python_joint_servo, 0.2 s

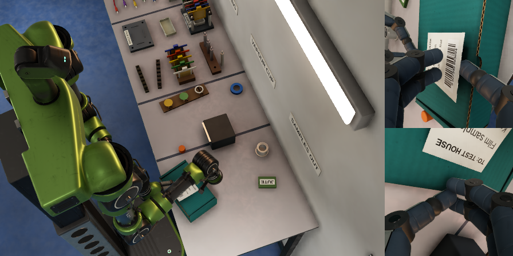R joints -15 -8 101 -11 -84 -110, 389 -93 940, -20 41 -89, -56 70 45, 0, tips 0 -1 142, 12 6 145, -12 5 146. L joints -77 -15 104 -6 -75 74, 264 -107 959, 75 -20 -63, -66 -10 -75, 16, tips 0 18 146, 12 -15 147, -12 -14 147. Torso joints 825. Base. Camera 113 -737 2707, 18 43 -88, 89 -46 -5
right.servo_j([-0.266, -0.145, 1.767, -0.185, -1.461, -1.917])
right.gripper.move(0.000)
right.move_thumb(0.000, -0.001, 0.142)
right.move_index(0.012, 0.006, 0.145)
right.move_middle(-0.012, 0.005, 0.146)
left.servo_j([-1.345, -0.256, 1.814, -0.104, -1.311, 1.293])
left.gripper.move(0.016)
left.move_thumb(0.000, 0.018, 0.146)
left.move_index(0.012, -0.015, 0.147)
left.move_middle(-0.012, -0.014, 0.147)
torso.move(0.825)
base.move(0.000, 0.000, 0.000)

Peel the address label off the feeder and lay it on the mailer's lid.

right.servo_j([-0.270, -0.152, 1.752, -0.189, -1.433, -1.907])
right.move_thumb(0.000, -0.002, 0.143)
right.move_index(0.012, 0.002, 0.145)
left.servo_j([-1.306, -0.252, 1.812, -0.094, -1.310, 1.252])
left.move_thumb(0.000, 0.018, 0.145)
torso.move(0.824)
